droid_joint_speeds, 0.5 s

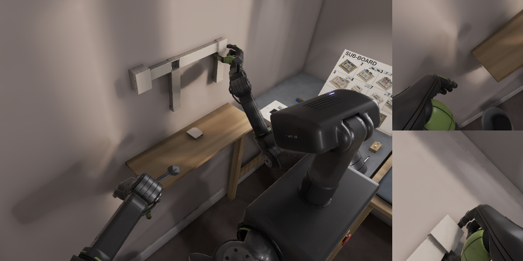R joints 43 14 0 96 144 51 -69, 672 -384 1216, 100 2 1, 1 -97 23, 34, tips 14 13 124, 14 79 125, 6 46 63, -10 43 56, -22 42 51. L joints 91 67 -88 134 -122 78 -110, 420 227 997, 0 0 -100, -100 0 0, 96, tips 15 12 123, 21 -106 124, 4 -106 125, -13 -107 122, -28 -104 102. Torso joints 423. Base. Camera -69 434 1769, 54 -50 -68, -67 -74 1

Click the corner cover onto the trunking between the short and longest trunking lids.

[-0.03, 0.01, 0.00, 0.05, 0.02, 0.03, -0.02, 0.61, 0.000, 0.000, 0.000, 0.000, 0.002, 0.000, 0.000, -0.002, 0.016, 0.000, -0.003, 0.013, 0.002, -0.003, 0.008, 0.00, 0.00, 0.00, 0.00, 0.00, 0.00, 0.00, 0.00, 0.000, 0.000, 0.000, 0.000, 0.000, 0.000, 0.000, 0.000, 0.000, 0.000, 0.000, 0.000, 0.000, 0.000, 0.000, 0.000, 0.000, 0.000, 0.000]
